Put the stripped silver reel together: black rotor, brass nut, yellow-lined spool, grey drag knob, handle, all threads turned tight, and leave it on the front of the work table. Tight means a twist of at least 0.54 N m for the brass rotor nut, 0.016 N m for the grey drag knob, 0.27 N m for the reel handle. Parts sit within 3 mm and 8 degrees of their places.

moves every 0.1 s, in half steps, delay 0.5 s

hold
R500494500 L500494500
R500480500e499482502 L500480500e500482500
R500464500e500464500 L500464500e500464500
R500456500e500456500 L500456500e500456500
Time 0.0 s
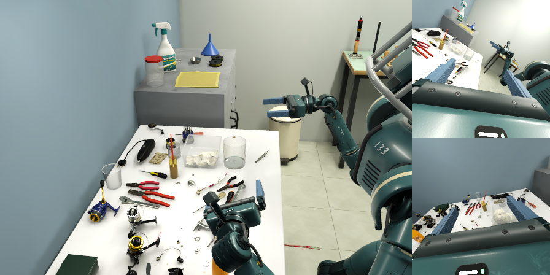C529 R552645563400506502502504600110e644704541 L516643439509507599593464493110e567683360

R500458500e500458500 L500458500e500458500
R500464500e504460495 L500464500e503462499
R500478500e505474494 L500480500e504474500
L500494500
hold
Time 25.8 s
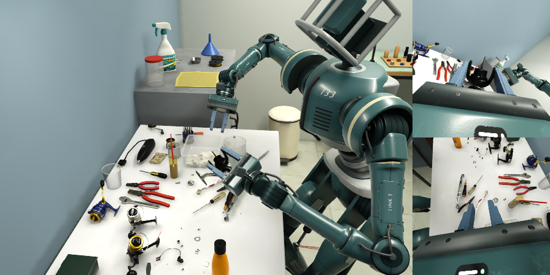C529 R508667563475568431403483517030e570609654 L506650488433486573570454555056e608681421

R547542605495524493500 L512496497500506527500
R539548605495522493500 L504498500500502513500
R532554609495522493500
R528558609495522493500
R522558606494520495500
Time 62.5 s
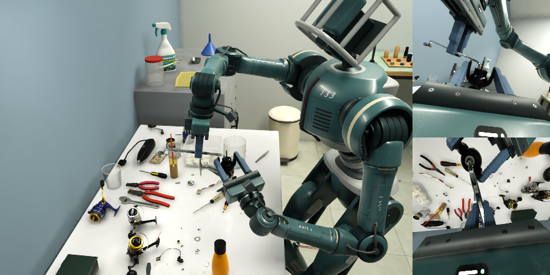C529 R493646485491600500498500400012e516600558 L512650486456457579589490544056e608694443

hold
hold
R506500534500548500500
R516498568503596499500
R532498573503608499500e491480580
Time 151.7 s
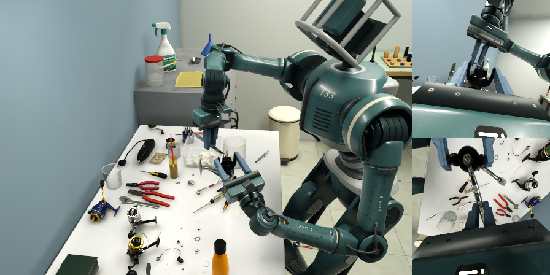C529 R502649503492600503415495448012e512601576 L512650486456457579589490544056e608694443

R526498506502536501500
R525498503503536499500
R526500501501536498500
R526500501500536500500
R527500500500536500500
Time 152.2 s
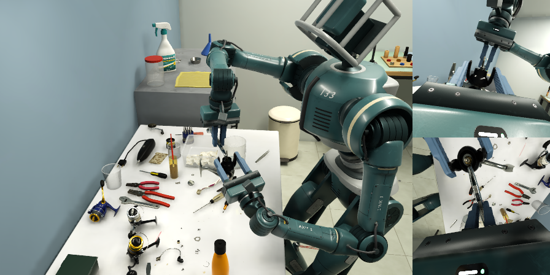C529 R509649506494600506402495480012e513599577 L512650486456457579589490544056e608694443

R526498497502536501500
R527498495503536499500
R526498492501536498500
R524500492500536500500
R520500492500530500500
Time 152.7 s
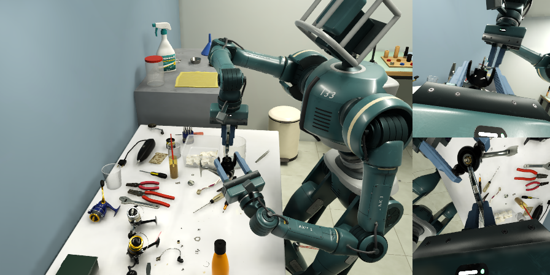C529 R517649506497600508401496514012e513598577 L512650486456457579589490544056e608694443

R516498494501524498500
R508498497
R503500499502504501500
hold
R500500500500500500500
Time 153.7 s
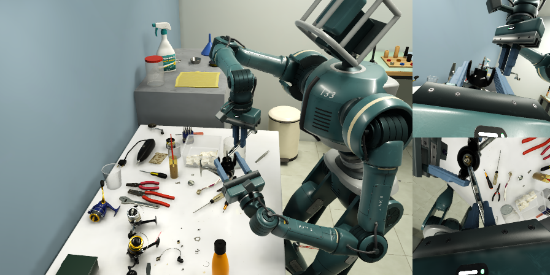C529 R525649503501599510414496550011e514595573 L512650486456457579589490544056e608694443

R469494514496454503500
R440500524492412503500e491516542
R422504518493394501500e491522538
R420502501496392500500e491524518
R423502481497392501500e494522499
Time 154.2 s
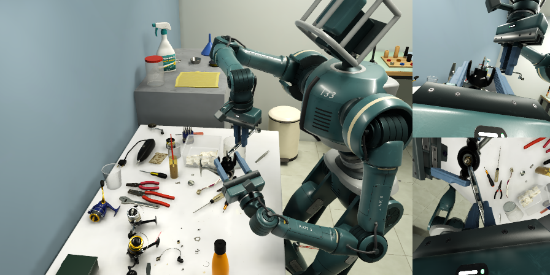C529 R525647503503599511416496554011e515594571 L512649486456457579589490544056e608694443

R429502468497394501500
R437500452497390501500
R445500438497388501500
R461500428496388503500
R479500423495390502500
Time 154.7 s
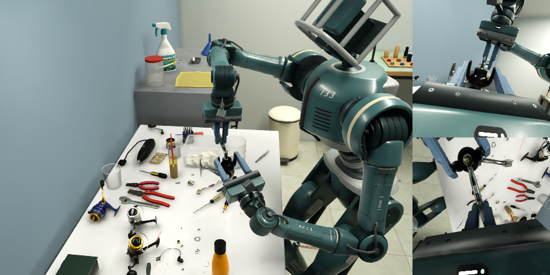C529 R506648505494600504406496465011e513600578 L512650486456457579589490544056e608693443

R493498446497426501500
R500498478499470502500
hold
R500500500
hold
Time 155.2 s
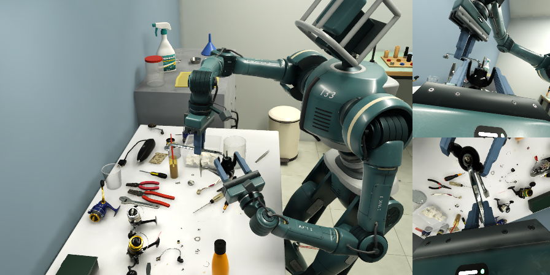C529 R492648488494600494484493402011e513605564 L512650486456457579589490544056e608694443

hold
hold
hold
hold
R503492499500500509500
R504486497499500520500
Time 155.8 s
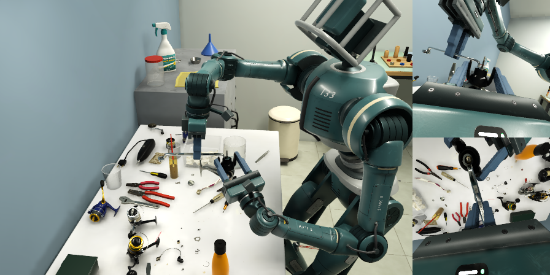C529 R492648485494600493497493400012e514605561 L512650486456457579589490544056e608694443

R505484498500498522500
R505488498501496521500
R503496499500498513500
R503502499
hold
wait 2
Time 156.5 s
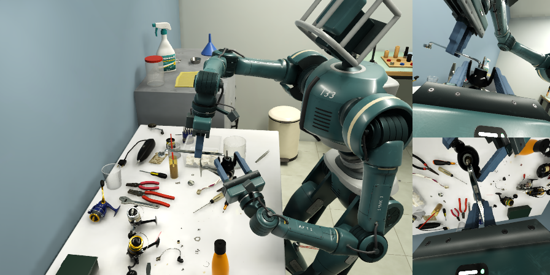C529 R493645485481598493499493400011e514602562 L512650486456457579589490544056e608694443

R496500503
R491502505
R492500498499500502500
R494500495
R496500498
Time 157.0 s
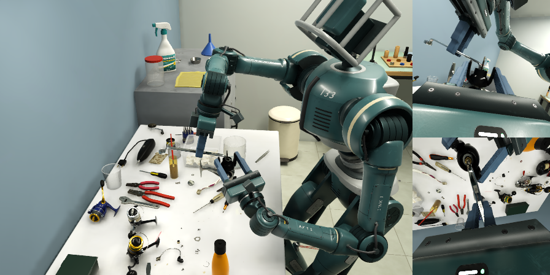C529 R493645485477597493499493400011e514602563 L513650486457457579589490544056e608694443

R497500505499502502500
R497502505500504500500
R498504504501504498500
R499506502501504494500
R498510504501504489500
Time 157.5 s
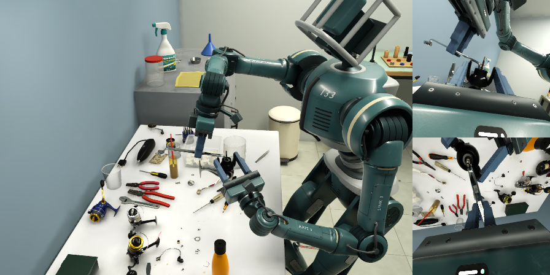C529 R493646484478597493500493400011e514602562 L512650485456457579589490544056e608694443

R499512506500506487500
R499512506498510486500
R500506504498506490500
R499502502
hold
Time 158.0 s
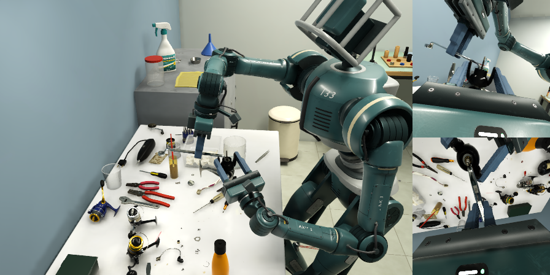C529 R493647485483598494496493400011e514603563 L512650486456457579589490544056e608694443

hold
R500494500
R501488498
R500492496501494498500
R498498495501492494500
R500502496498494495500
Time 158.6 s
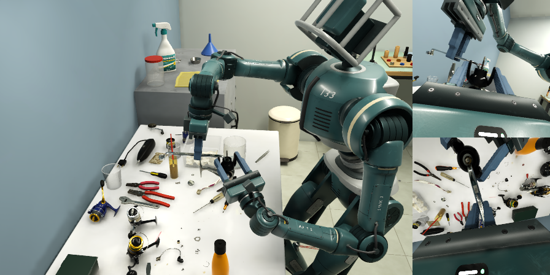C529 R492649486491599493491492401011e513605563 L512650486456457579589490544056e608694443

R501500498499498497500
hold
hold
hold
hold
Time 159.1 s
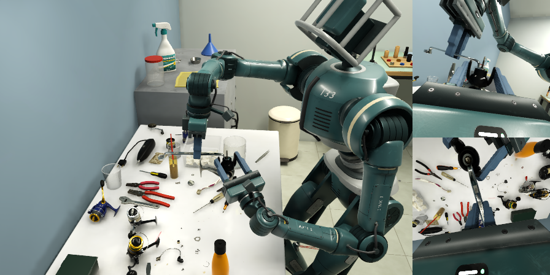C529 R492648486494600493495492400011e514605562 L512650486456457579589490544056e608694443

hold
R502494501499500511500
R503488499499502520500
R504486500500500522500
R505488498501498521500
R504496500501498512500
R503502499
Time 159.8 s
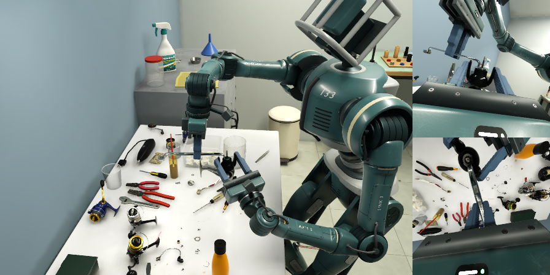C529 R492647486491599493495492400011e514605562 L512650486456457579589490544056e608694443

hold
hold
hold
R496500503
R491502505499500502500
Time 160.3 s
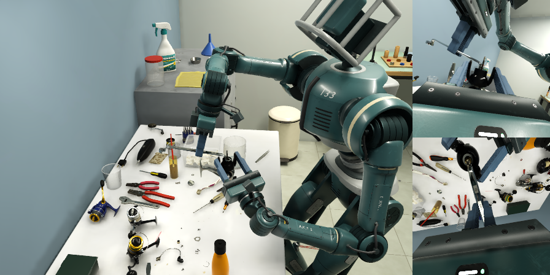C529 R493645485477597493497492400011e514602563 L512650486456457579589490544056e608694443

R492500498
R494500495
R496500498
R497500505499504502500
R497502505500504500500
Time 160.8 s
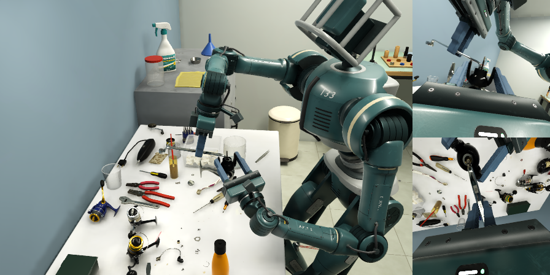C529 R493646485478597493497492400011e514602564 L512650486456457579589490544056e608694443

R498504504501502498500
R499506502501504494500
R498508504499506488500
R499512506498508486500
R499512506498508486500
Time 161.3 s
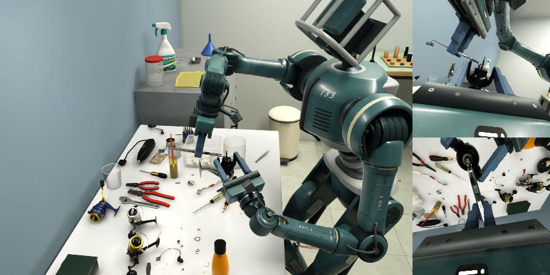C529 R493646486478597493496492400011e514602563 L512650486456457579589490544056e608694443

R500506504500506491500
hold
R500500500
hold
R500500500500502500500
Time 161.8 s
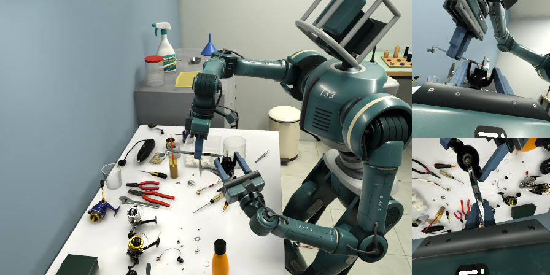C529 R492649487489599493490492401011e513605564 L512650486456457579589490544056e608694443

R501502507500512500500
R502504514499520497500
R503502517499524497500
R505500518500524500500
R506500516502524501500
R506500516502524501500
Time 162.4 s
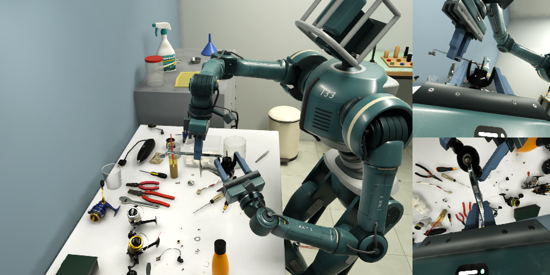C529 R493649488490599494485493401011e513605564 L512650486456457579589490544056e608694443

R506500516502524501500
R506500516502524501500
R506500512502518501500
R503500508502512501500
R502500505502512501500
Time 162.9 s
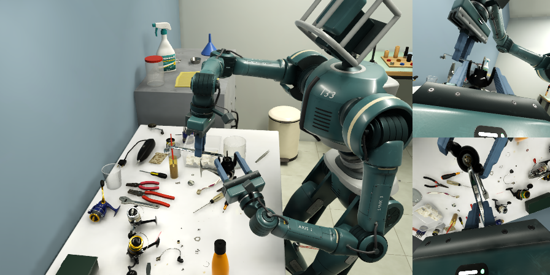C529 R494649492491599496464493407011e512605568 L513650486457457580590490543056e608694443

R502500505502512501500
R500500500500500500500 L500500500500500500500
hold
hold
hold
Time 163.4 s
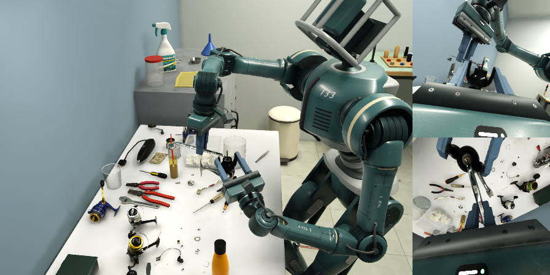C529 R495649495490599497452493413011e512604570 L513650486458457580590490542056e608693443

hold
R504498506502512501500
R507498514502524501500 L500498500500498500500
R507498517502530501500
R508498515502528501500
R505500509502518501500 L498500499500492500500
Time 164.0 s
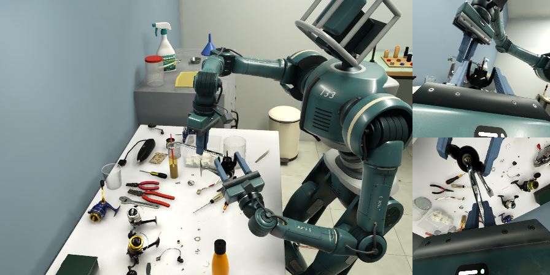C529 R495649495490599497452493413011e512605570 L513650486459457580590490542056e607693443

R501500503502512501500 L498500499498490499500
R499500502 L498500499498490499500
hold
R499498502502510501500
hold
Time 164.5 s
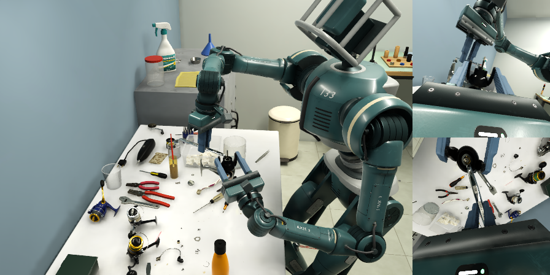C529 R497649498490599499438493421012e512604573 L513649486460456581591490540056e607693443

hold
R498500499 L498502499498492499500
hold
hold
hold
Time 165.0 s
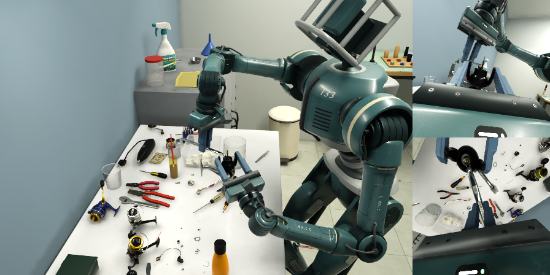C529 R497649498490600500437494423012e512604572 L513649486459457580591490541056e607693443

R496498494499498502500
R490498489499488502500
R491498487500484500500
R493496488500486500500
R495492491499490502500
R497490496
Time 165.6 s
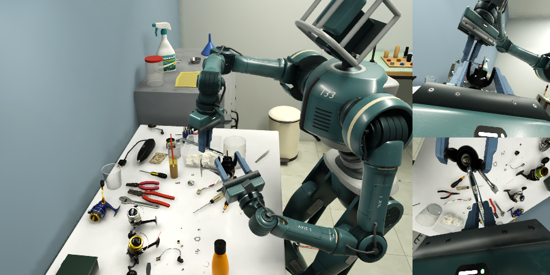C529 R497649498490599500438494422012e512604572 L513649486458457580590490542056e608693443

R498492499
hold
L502498501
hold
hold
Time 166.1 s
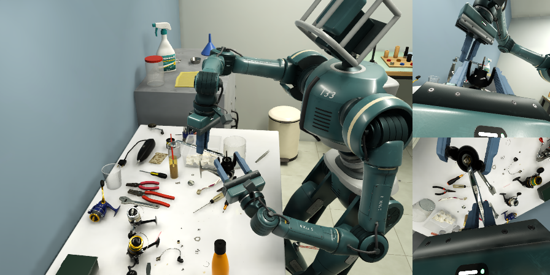C529 R495648495489599499448493415011e512604570 L512650486455458579589490545056e609694443

R502496501500504500500
R504492502500506500500
R502488501
R501486498
R501486498
R500504500500502500500 L500500500500494500500
hold
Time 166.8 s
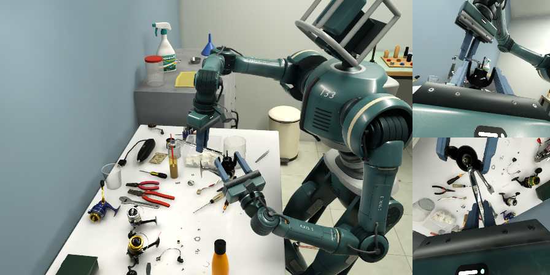C529 R495648496489599499446494416011e512603570 L513650486456457579589490545056e609694443

hold
hold
hold
hold
R501502503503496499500
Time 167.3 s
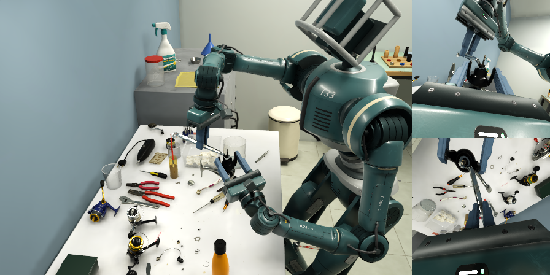C529 R495646495489599498445492417009e513603570 L513650486454457578588490547056e610694444

hold
R501502503503498499500
hold
hold
R503502504499498502509
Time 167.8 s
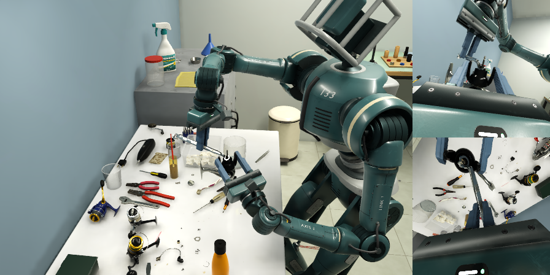C529 R495646495489599498445492417009e513603570 L513650486454457578588490547056e610694444

R502502505488498507500
R502502505479500512500
R502500505475500515500
R502498505473498514500
R502498505473498514500
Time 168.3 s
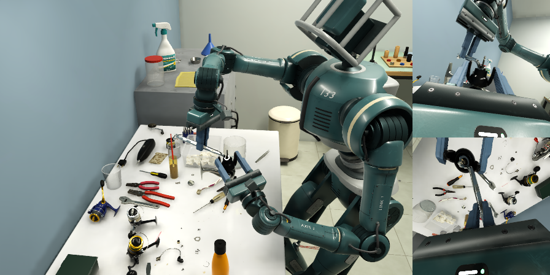C529 R495646495489599498445492417009e512603571 L513650486454457578588490547056e610694444

R502498505473500514500
R505498504473500514500
R503498504473498514500
R502498505473498514500
R502496505474500512500
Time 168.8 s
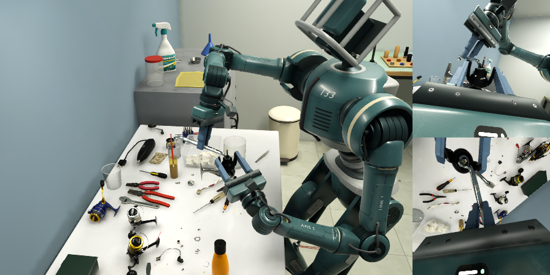C529 R495646496477594476447467422010e511606585 L513649486454457578588490547056e610694444

R503492504480500510500
R501490503488498507500
R500490500494498504500
R500490500
R499488502
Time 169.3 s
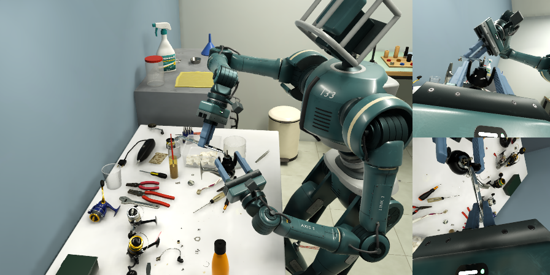C529 R496646497464581453453441434010e513612599 L513650486454458578588490547056e610694444

R499488502
R500488500500498500500 L500498500500502500500
R500486500
R500486500
R502488501
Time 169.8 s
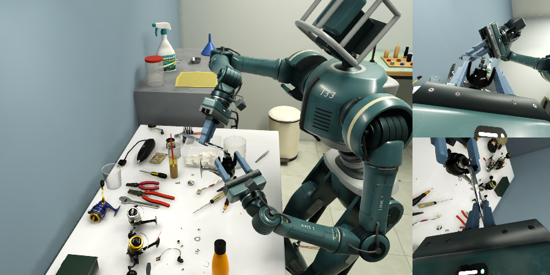C529 R496643497461575446456434439010e513613601 L513650486454457578588490547056e610694444

R502490501
R500488500500498500500
R499490502
hold
hold
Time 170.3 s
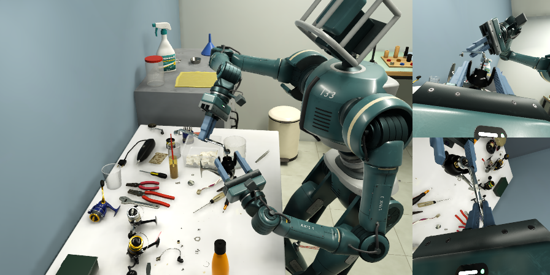C529 R496640497461575446457434439010e514611601 L513649486454458578588490546056e609694444

hold
hold
hold
hold
R500496500496500503500
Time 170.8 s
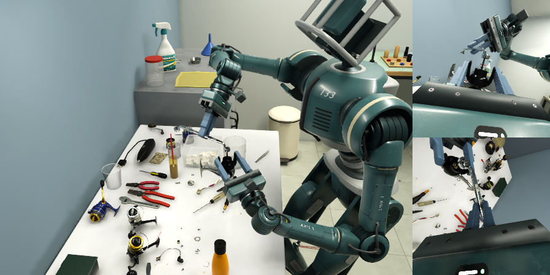C529 R496638498462575446457434439010e514610601 L513649486454458578588490546056e609694444

R500492500494500504500
R500488500491500505500
R500486500492500503500
R500484500
R500482500497498501497
R498480499 L500500500500502500500
R500486500500498500500
hold
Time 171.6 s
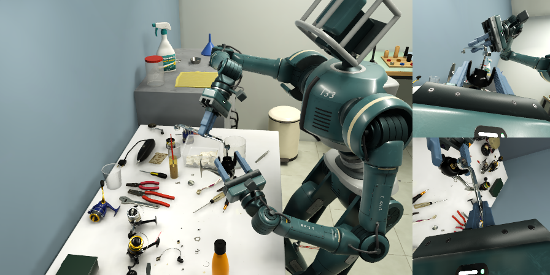C529 R496636498460570442459429443008e514611603 L513649486454458578588490546056e609694444

hold
hold
hold
hold
hold
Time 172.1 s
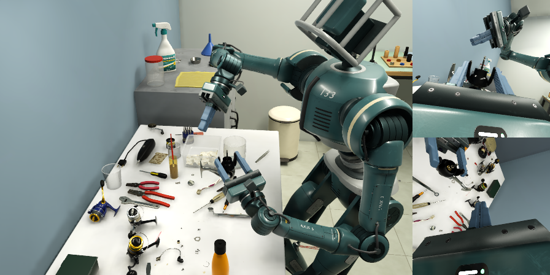C529 R496632497460570440460428443000e515610604 L513650486455458579589490545056e609694443

hold
hold
hold
hold
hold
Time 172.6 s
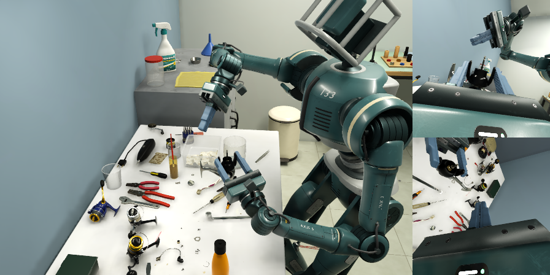C529 R496632497460570440460428443000e515610604 L513649486455458579589490545056e609694443

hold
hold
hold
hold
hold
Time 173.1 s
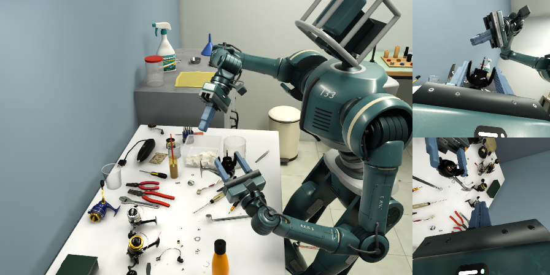C529 R496632497460570440460428443000e515610604 L513649486455458579589490545056e609694443

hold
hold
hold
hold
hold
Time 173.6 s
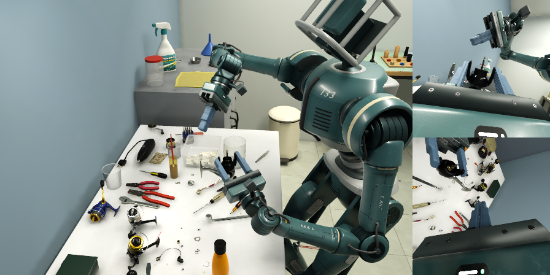C529 R496632497460570440460428443000e515610604 L513649486455458579589490545056e609694443

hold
R507518503498508490530 L509496486
R518540509496518476500 L516490470
R530570516495530460500 L528484447501502503500
R541594522492542447500 L539478428
R548606525493552441500 L544476421
R552610529496558438500 L543476425503500504500
R556612531499562437500 L532480442
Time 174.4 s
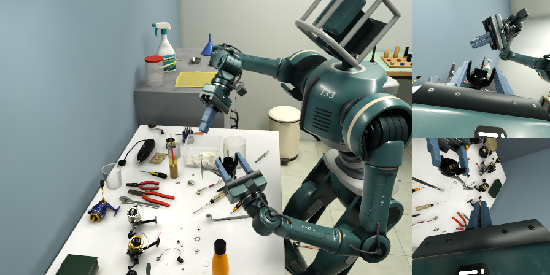C529 R498636498462572442450431447012e514612604 L514649483455458579588490546056e611693442

R555608533502562439500e508552511 L520488463
R556608536507566439500e510550511 L511494481502502501500
R554604535510568443500
R554598535512566448500
R551588533513560453500
